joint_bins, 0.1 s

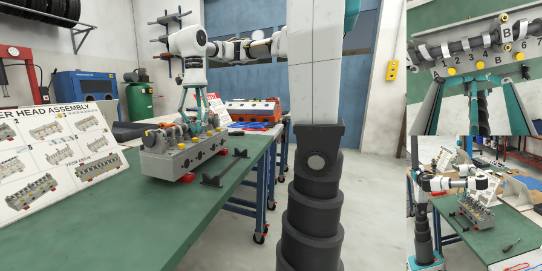R joints 97 34 -92 118 -87 89 34, 375 -36 945, 0 0 -100, -64 -77 0, 5, tips 0 -9 199, 8 5 199, -8 5 199. Torso joints 334. Base. Camera -12 522 1083, 53 -82 -23, -84 -54 -4

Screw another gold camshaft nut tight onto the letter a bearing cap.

128 124 130 125 128 130 100 0 128 128 128 128 128 128 128 128 128 128 128 128 128
